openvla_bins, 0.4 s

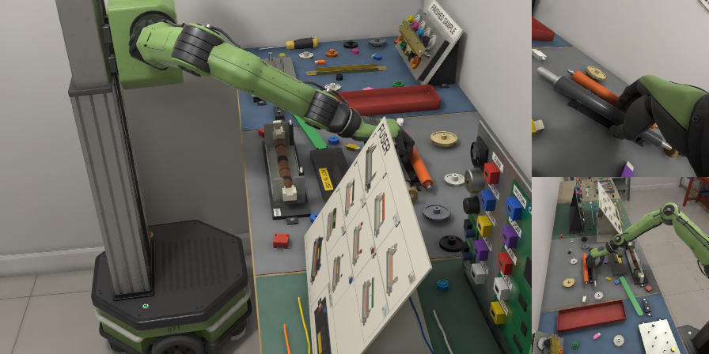R 288 -41 1567, 40 76 51, 92 -37 -16, 33, tips 15 23 124, 24 71 125, 7 71 126, -10 40 66. Base. Camera 843, -6 -84 -53

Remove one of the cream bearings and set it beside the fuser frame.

128 123 125 128 128 128 87 128 128 128 128 128 128 128 128 128 128 128 128 128 128 128
